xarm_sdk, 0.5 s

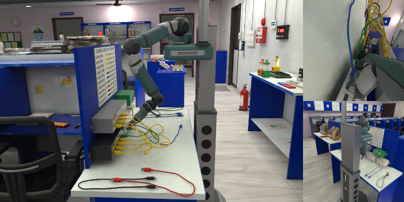R 364 185 45, 77 -12 -62, 16 99 0, 3, tips 20 35 105, 18 61 108, 7 45 63. Base. Camera 95 1574 546, 9 -97 -24, -100 -9 -3
arm.set_servo_cartesian([364.1, 184.8, 45.4, 179.7, 51.4, 170.6])
arm.set_gripper_position(28)
arm.move_thumb(19.5, 34.7, 104.9)
arm.move_index(18.4, 61.0, 107.8)
arm.move_middle(6.5, 44.8, 62.9)
base.move(0.0, 0.0, 0.0)

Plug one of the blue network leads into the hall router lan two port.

arm.set_servo_cartesian([372.2, 182.2, 43.7, 179.7, 51.4, 169.6])
arm.set_gripper_position(0)
arm.move_thumb(20.5, 53.1, 94.2)
arm.move_index(22.6, 38.0, 93.8)
arm.move_middle(6.5, 44.5, 63.1)
base.move(0.2, 0.0, 0.0)
